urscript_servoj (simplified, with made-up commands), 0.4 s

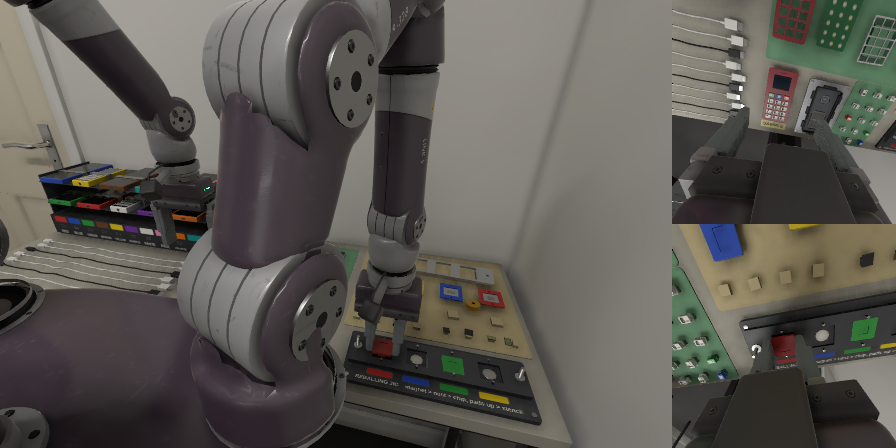R joints 24 15 27 133 1 4 -23, 269 -281 34, 0 0 -100, -3 -100 0, 32. L joints -20 2 22 120 0 35 19, 332 92 143, 0 0 -100, 0 -100 0, 94. Torso joints 658. Base. Camera -128 -286 438, 88 19 -44, 22 -98 1
right: servoj([0.4169, 0.2671, 0.4777, 2.3285, 0.0145, 0.0717, -0.4039])
right: rq_move(169)
left: servoj([-0.3405, 0.0363, 0.3899, 2.0988, 0.0002, 0.6178, 0.3401])
left: rq_move(0)
set_torso([0.658])
set_base([0.000, 0.000, 0.0000])

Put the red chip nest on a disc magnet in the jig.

right: servoj([0.4177, 0.2749, 0.4837, 2.3235, 0.0189, 0.0620, -0.4105])
right: rq_move(180)
